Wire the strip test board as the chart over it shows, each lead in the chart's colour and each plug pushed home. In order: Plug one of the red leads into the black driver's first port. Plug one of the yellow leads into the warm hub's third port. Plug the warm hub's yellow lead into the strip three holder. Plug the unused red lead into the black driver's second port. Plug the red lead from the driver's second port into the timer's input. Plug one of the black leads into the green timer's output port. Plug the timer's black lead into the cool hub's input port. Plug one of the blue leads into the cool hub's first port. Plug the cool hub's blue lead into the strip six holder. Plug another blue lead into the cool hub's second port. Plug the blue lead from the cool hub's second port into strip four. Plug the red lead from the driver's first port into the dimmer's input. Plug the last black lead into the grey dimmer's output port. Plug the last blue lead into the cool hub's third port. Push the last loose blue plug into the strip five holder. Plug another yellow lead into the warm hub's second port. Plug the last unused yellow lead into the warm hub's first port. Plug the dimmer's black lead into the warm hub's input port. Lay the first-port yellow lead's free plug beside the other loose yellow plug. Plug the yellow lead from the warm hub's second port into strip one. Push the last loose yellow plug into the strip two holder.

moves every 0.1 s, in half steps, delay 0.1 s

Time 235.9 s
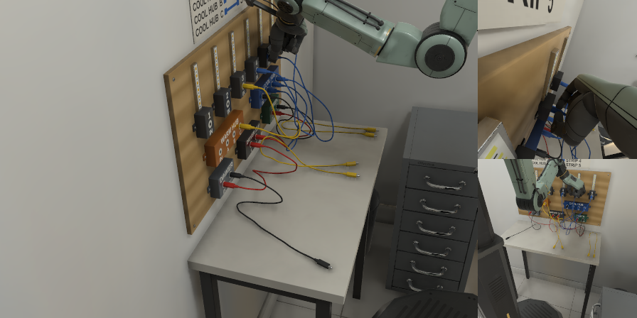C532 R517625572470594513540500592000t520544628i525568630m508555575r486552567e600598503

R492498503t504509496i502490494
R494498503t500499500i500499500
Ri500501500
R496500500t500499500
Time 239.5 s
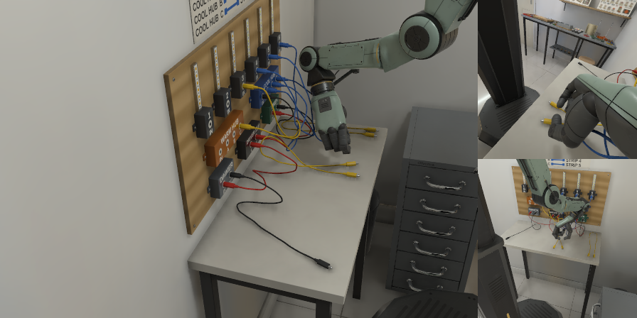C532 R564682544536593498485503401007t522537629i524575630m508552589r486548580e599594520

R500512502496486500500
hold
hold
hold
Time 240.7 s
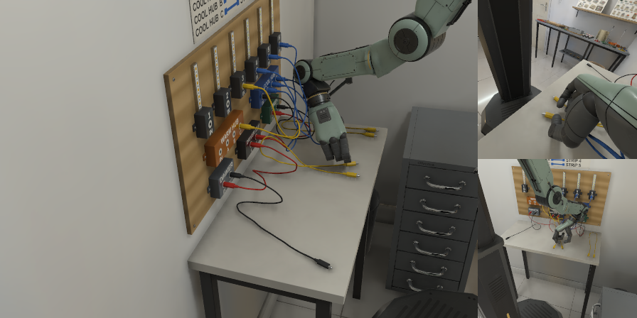C532 R564689545536593498494500400007t522537629i524575630m508552589r486548580e594596524

hold
hold
R504508500502496500500
R506516501502494500500
R506522501504494500500
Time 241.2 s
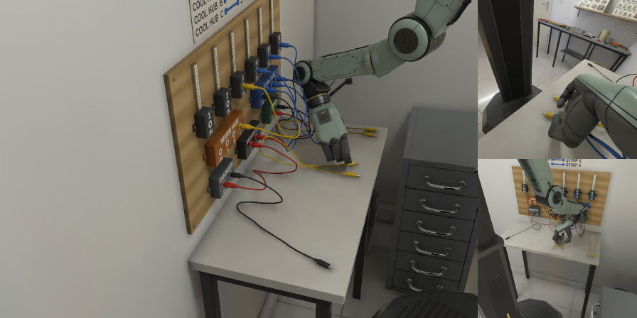C532 R564690545536593500496501400007t522537629i524575630m508552589r486548580e594596524

R504526502504494500500
R504526500
R502520500502498500500
R500510500
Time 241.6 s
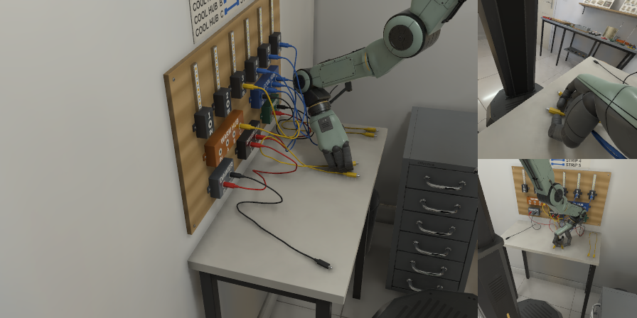C532 R565695545536593502499503400007t522537629i524575630m508552589r486548580e591595526

R500502500
hold
hold
R500500500500502500500
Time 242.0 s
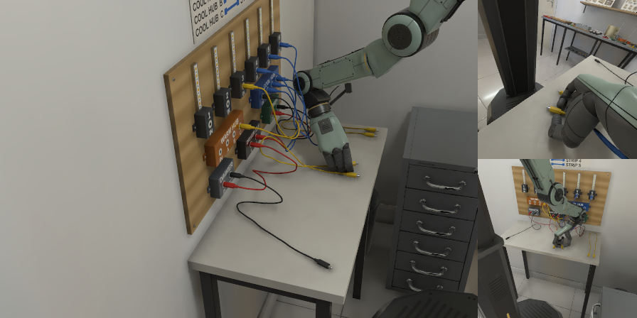C532 R565696545536593503500504400007t522537629i524575630m508552589r486548580e591594526

R498502502500504500500
R498504502
R500504500t501501500i500498500
Rt500502499i500498499
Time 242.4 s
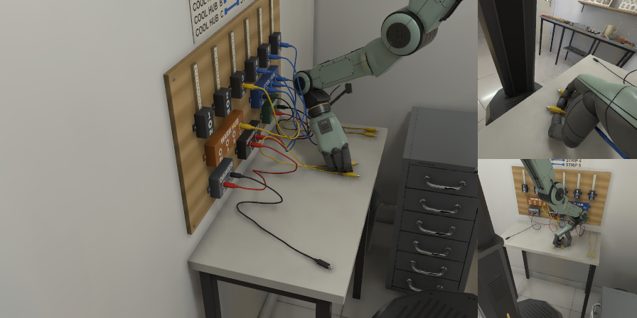C532 R565696546536593502498503400007t522538629i524575630m508552589r486548580e590594527

R500504500t501507497i501494497m500500498r500500497
R500504500t501511495i502490495m500500496r500500496
Rt501513494i502488495
Rt501513494i502488495m500500496r500500497
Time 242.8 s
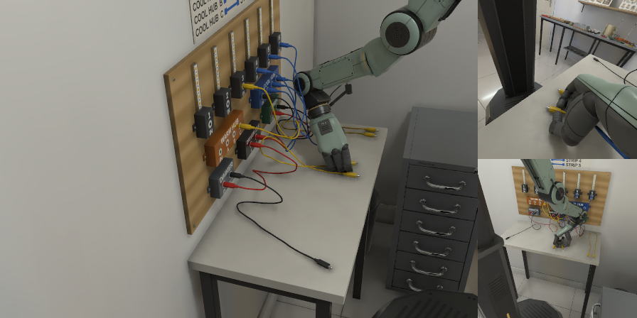C532 R565697545536593502498503400000t523543626i525569628m508552586r486548576e590594527

Rt501508497i501492497m500500496r500500497
Rt501506498i501494498m500500496r500500497
Rt501505498m500500496r500501497
Rt501506497i501493497m500500496r500501497
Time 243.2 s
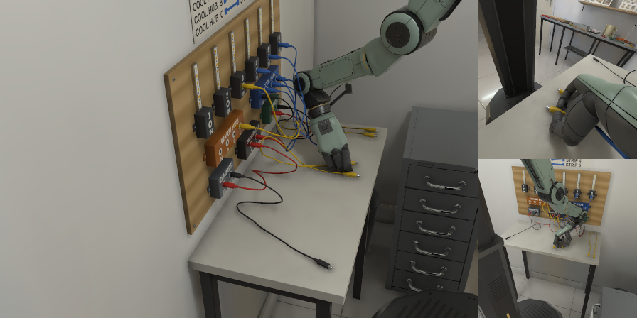C532 R565697545536593503498504400000t523544627i525569629m508552581r486548573e590594527

R502500500t501509496i502491496m500500496r500501497
R502494500t501511495i502490495m500501497r500501497
R502486500t501510495
R500478500t501506497i501494497m500501498r500501498
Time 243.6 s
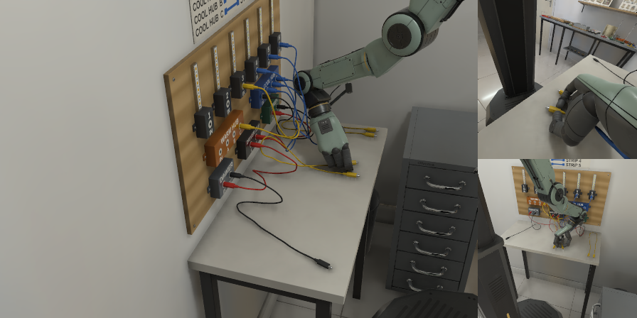C532 R565696545536593502498504400000t523544627i525569629m508553576r486550569e591594526

R500470500m500501499r500502498
R500474500
R500480500t501511495i502490495r500501500
Rt501510496i501490496
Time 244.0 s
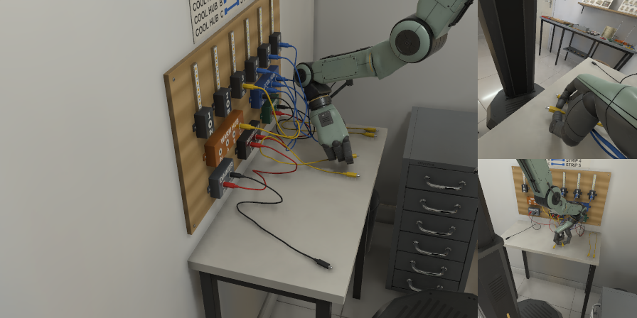C532 R565690546536593503498504400000t523544627i525569629m508554575r486552567e595597523

R500498500t501508497i501492497
hold
Rt501509496
hold
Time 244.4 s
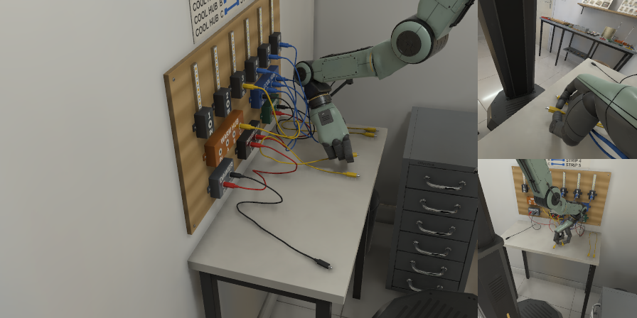C532 R565690545536593503498504400000t523544628i525569630m508554575r486552567e595597522

R500498500
R500492498500506500500
R500486496502514500500
R499476494506526499500
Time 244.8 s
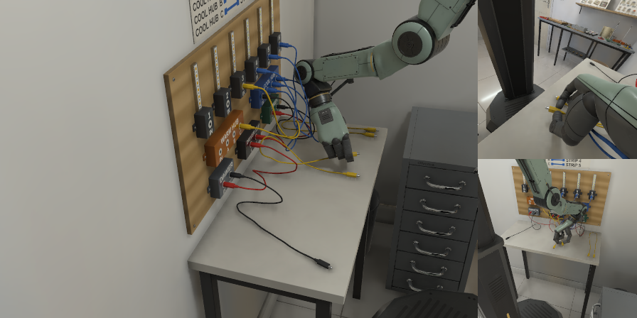C532 R565688545536593502495504400000t523544628i525569630m508554575r486552567e596598522

R499470490510538497500
R494466484514548495500t501510496i501490496
R490464479517556492500t501512494i501488494
R485464473523562492500t501514493i502487493
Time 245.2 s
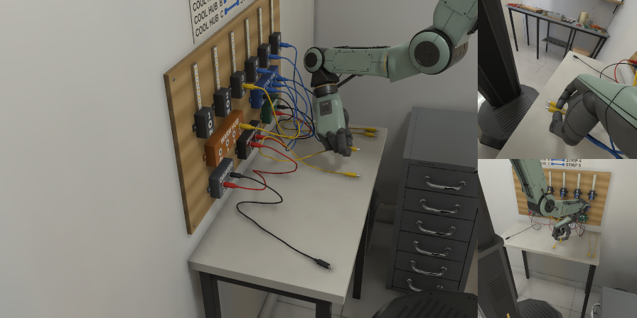C532 R564681542539592498465513407000t523544628i524569630m508554575r486552567e604601516

R481466470527564491500t502517491i503484491
R479468468527564491500t503519489i504482489
R477470466527564491500i504481488
R477472468525562493500
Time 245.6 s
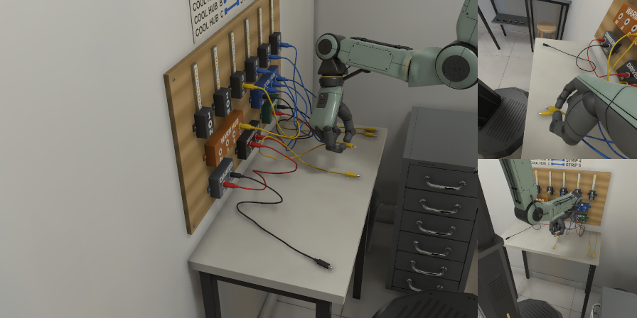C532 R560674536544590497428533439000t523545628i525569631m508554575r486552567e615605503

R477472468526560495500
R477474468526558495500
R477476468524556500500
R477476468522554502500
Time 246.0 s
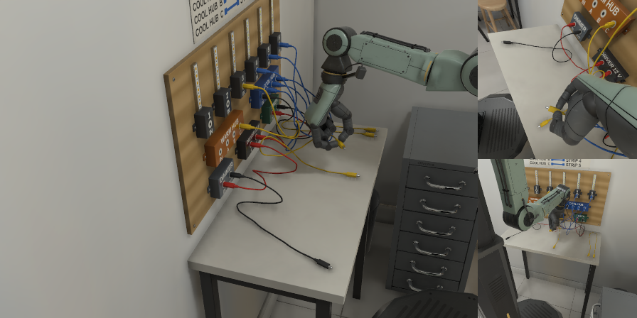C532 R555668529546589494412544485000t522545628i524569631m508554575r486552567e624606494

R477476470522552502500
R477478470521550506500
R477480470521548508500
R477480470521548508500
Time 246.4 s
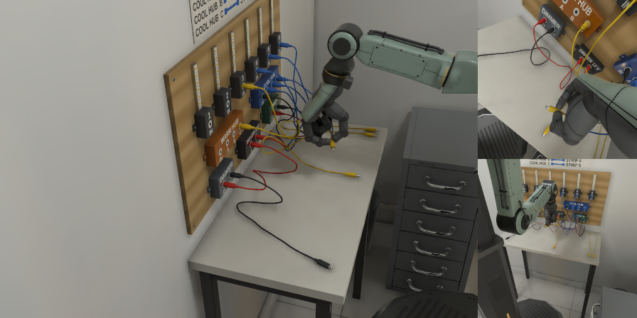C532 R549663522540591492413540527000t523545628i524568631m508554575r486552567e632606490

R475478470519548512500
R473480473520548516500
R473482473522548516500
R473480471522546518500
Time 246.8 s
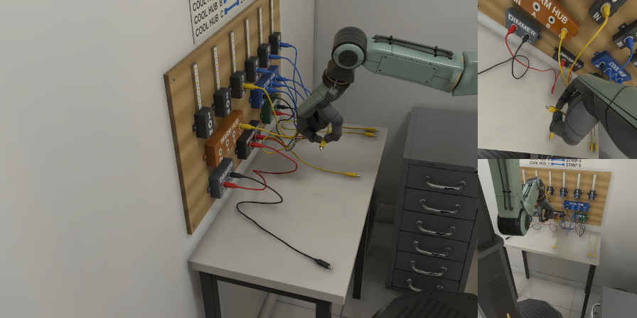C532 R543658516528596495427525563000t523545628i524569631m508554575r486552567e636606491

R471482471522546522500
R469484471522546524500
R465484473523546526500
R461484474523548528500
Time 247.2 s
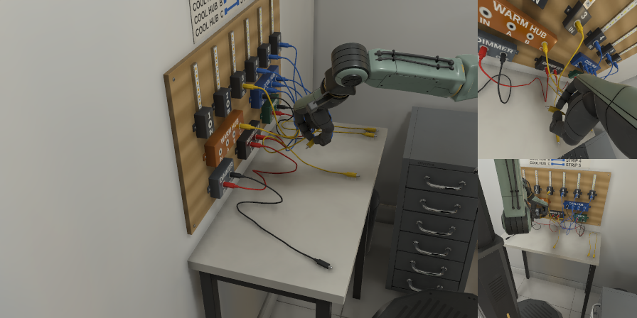C532 R536654510511599505452501588000t523545628i524569631m508554575r486552567e634606494

R455486472525550532500
R447486475527550533500
R442486480527548531500
R438490484525544528500
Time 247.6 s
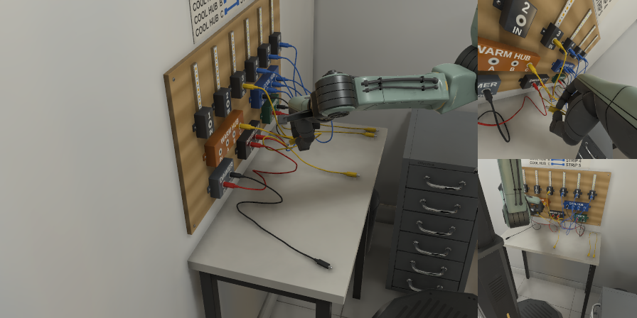C532 R525651505492596525490474596000t523545628i524569631m508554575r486552567e620606491

R435492488520540524500
R435494494516534521500
R438494498514528517500
R442494502512524515500
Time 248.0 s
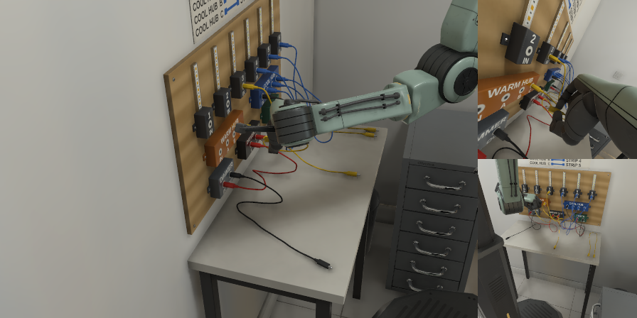C532 R510649504485589543524461589000t523545628i524569631m508554575r486552567e598602482

R450494503507520511500
R464496504503512508500
R478498504502506504500
R490500503i504482488
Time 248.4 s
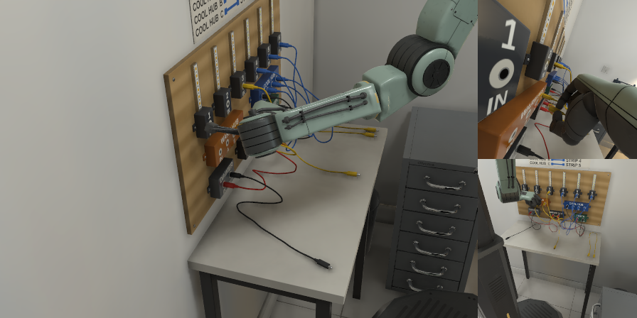C532 R500648505485585550538458582000t523545628i524569631m508554575r486552567e581595477

Rt502514492i503486491r500500499
R502500500498500500500t501510495i502489494m500501499
Rt501508496i502491495
hold
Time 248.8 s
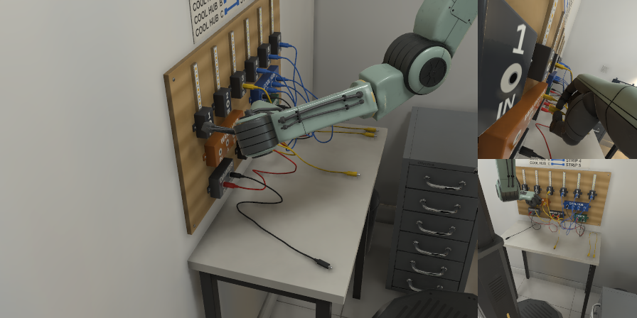C532 R499648505485585550539458582000t523545628i524569631m508555575r486552566e579594477

R498500500m500499501r500500501
R492498503
R490496503500502500500
R492498503
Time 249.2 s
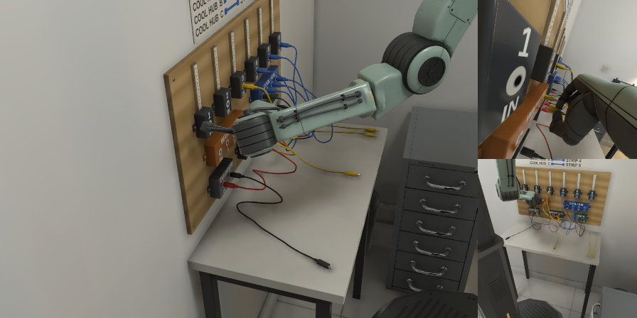C532 R498647505485585550539458582000t523545628i525569631m508554575r486552567e579594477

R492498503
R488498505
R486498505500500502500
R486498505
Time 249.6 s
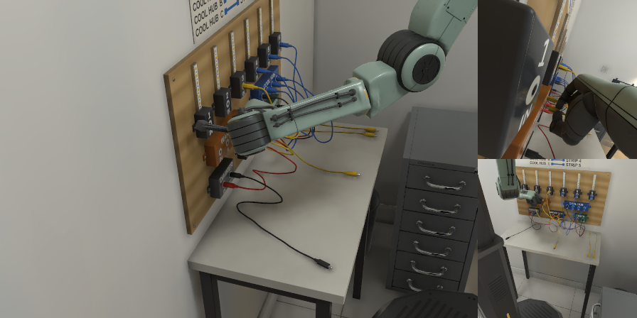C532 R496647506485585550539458582000t523545628i525569631m508554575r486552567e576592476

R488498505502498504500
R486498503t502510495i502490494
R486498503500498504500t502512493i502488492
R484498506500498504500t503514492i503486491
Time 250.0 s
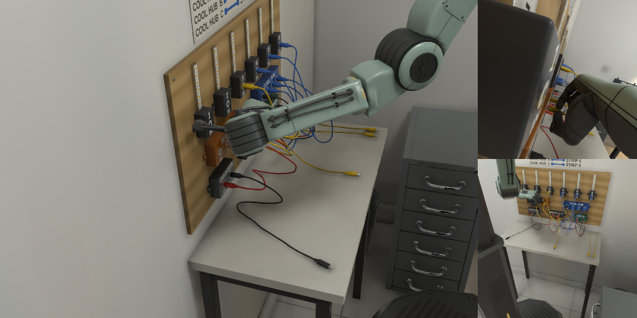C532 R494647507483584551540458582000t522545628i525569631m508554575r486552567e575591476

R484500506502498504500t503516491i503484490
R482498504t505518490i502481487
R482498500500498502500i497480486
R486498501t509518490i502481487
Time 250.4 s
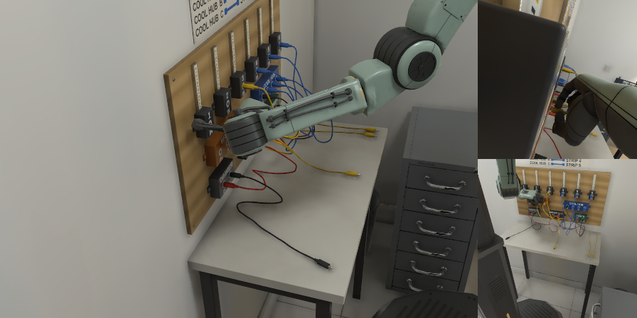C532 R493647508481583552540458582000t518546627i525569631m508554575r486552567e574591476

R488498503i504481488
hold
hold
R496498502
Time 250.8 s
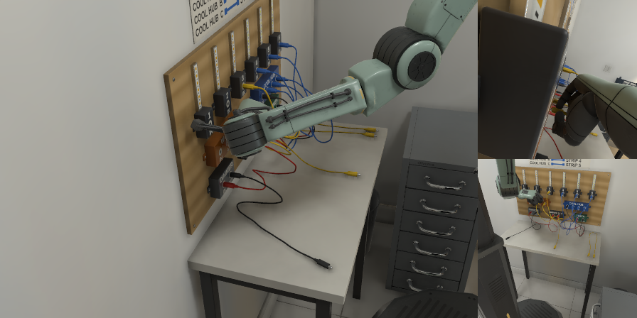C532 R492647508481583552540458582000t518546627i524569631m508554575r486552567e574591476

R502500500
R502500500500498504500
R500500500503496508500
R500500502503496506500
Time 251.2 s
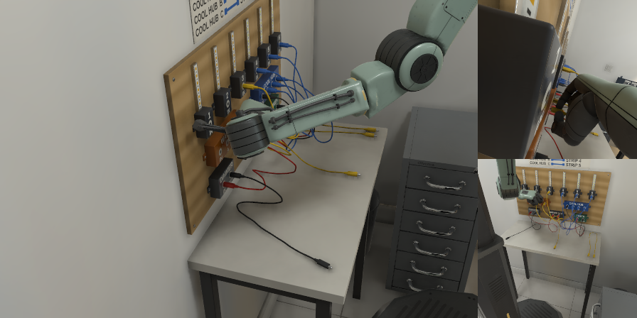C532 R493647507478582552539458582000t519545627i524569631m508554575r486552567e576592477

R498500502
R494498503
R492498503
R488498505
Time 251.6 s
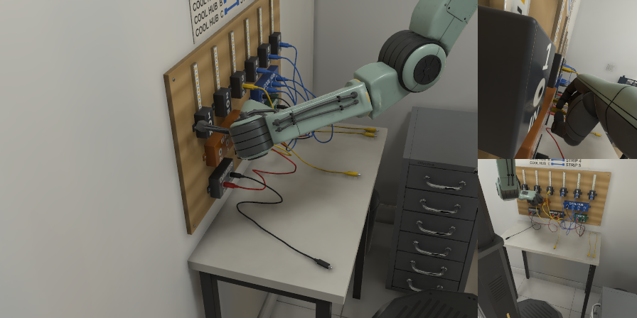C532 R493647507477582553539458582000t520545627i524569631m508554575r486552567e577593477

R486498505
R484498506
R484498506
R486500505t508519490
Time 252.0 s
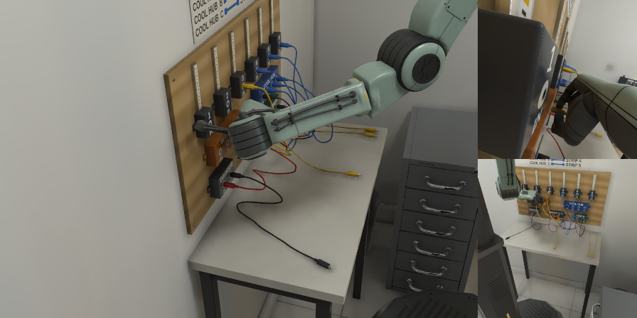C532 R492647508476582553539458582000t519545627i524569631m508554575r486552567e576592477

R488498503
hold
hold
R492498503t505510496i502490495
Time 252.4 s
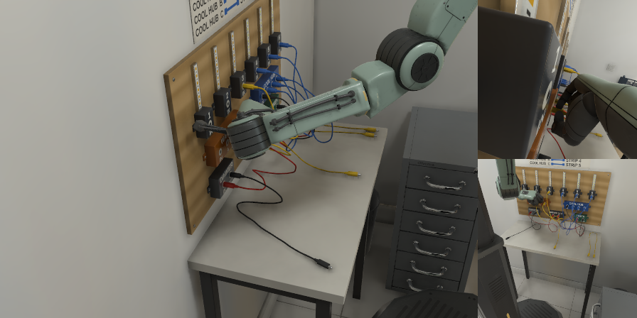C532 R491647508476582553539458582000t519545627i524569631m508554575r486552567e575592476

R496498502t501500500i500499500
Rt500499500i500501500
R496500500
R498502500t500499500i500501500
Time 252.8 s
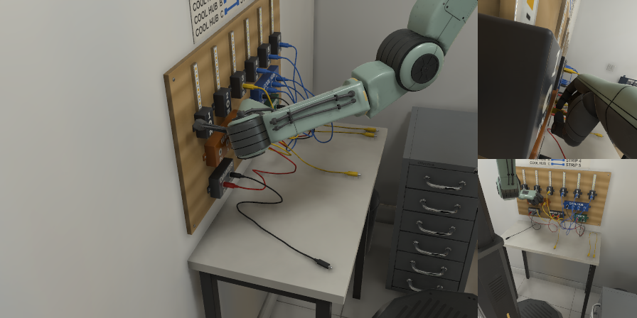C532 R491647508476582553539458582000t519544628i524570631m508554575r486552567e576592477

R502502500t500499500i500501500
R510498499t500494500i499505499m500500501r500500501
R522494498498498500500t502493501i499506499m500499506r500498505
R538490500496496498500i499504500m500499507r500499506
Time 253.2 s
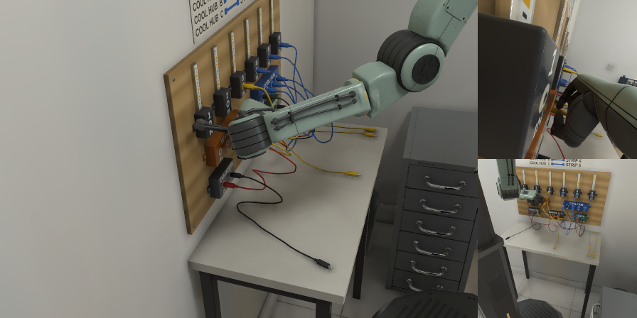C532 R492646508476582552539459582004t519541628i524574631m508554576r486552568e576592477

R553490503494492497500t502498501i500501500m500500507r500499506
R563492506491488493500t501500500i500499500m500500507r500499506
R567496511489486489500m500500506r500498505
R568500517484482485500m500499504r500498504
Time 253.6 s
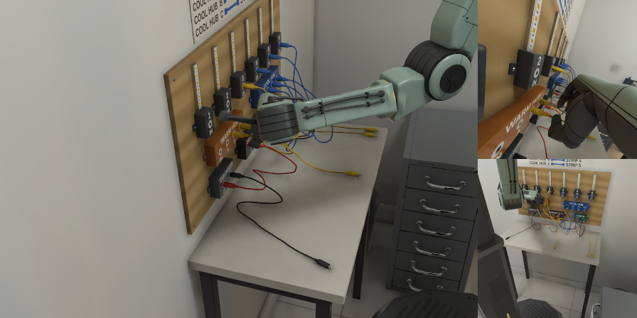C532 R504645508476586545531463587008t522537629i524576631m508553586r486550576e591600481

R568502521482478482500m500500502
R571502525480476480500
R574504533475472474500m500500501r500500501
R572508541471468471500
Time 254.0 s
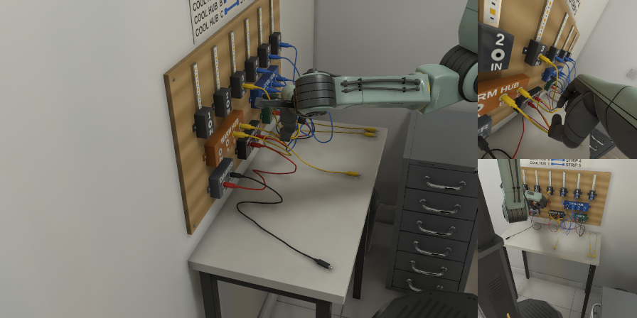C532 R520646512483595527510474596007t522537628i524575631m508553589r486548579e612605489

R567508546469466471500
R561508548469464471500
R553510549473464473500
R545510548476466476500
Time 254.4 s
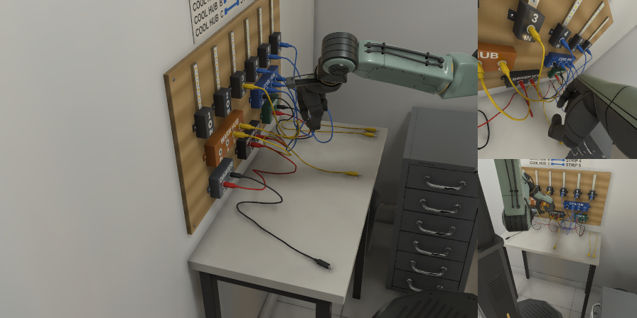C532 R535648521501600501480499598007t522537628i524575631m508552589r486548580e628606493

R541512546476466478500
R539512546476466480500
R537512549476464484500
R535512549477464486500
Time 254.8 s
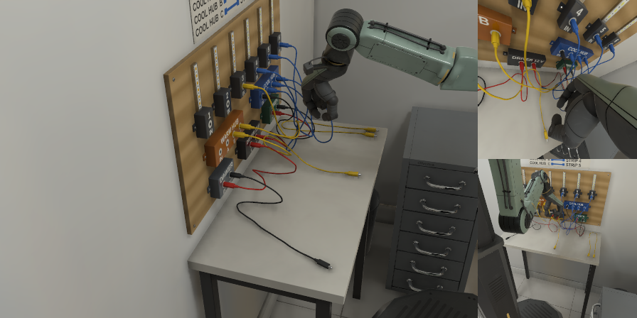C532 R545650531519597484457523587007t522537628i524575631m508552589r486548580e632606491

R533514549477462488500
R531514551477460490500
R533514551477458492500
R533514553475456494500
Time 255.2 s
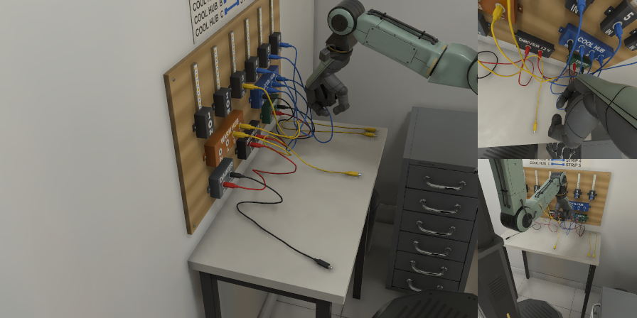C532 R553653542533591473436542565007t522537628i524575631m508552589r486548580e627606492

R536516555474454499500
R536516557474452501500
R536518559472448505500
R536518561471446509500
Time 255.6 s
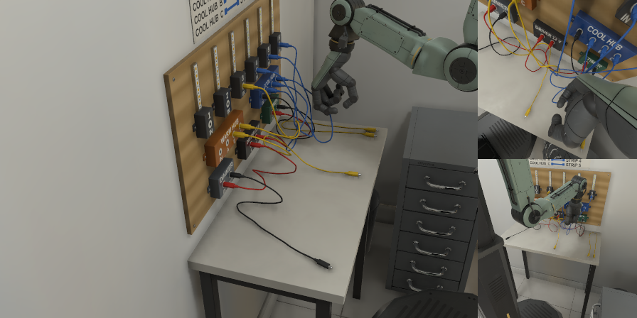C532 R561657554544584469419552528007t522537628i524575631m508552589r486548580e619606501

R538518561471446511500
R538518559473446515500
R536518557474448517500
R533516551478454518500
